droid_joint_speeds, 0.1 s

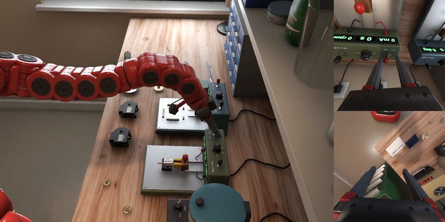R joints -25 35 -1 1 0 -36 27, 664 103 288, 0 0 -100, 0 100 0, 80. L joints 97 22 -25 8 -19 -26 1, 458 763 140, 27 38 -88, -82 57 -1, 35. Torso joints 724. Camera 912 122 879, -56 52 -65, 68 74 0

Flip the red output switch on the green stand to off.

[0.00, 0.00, 0.00, 0.00, 0.00, 0.00, 0.00, 0.00, 0.00, 0.02, 0.03, -0.02, 0.07, 0.02, -0.02, 0.56, 0.000]
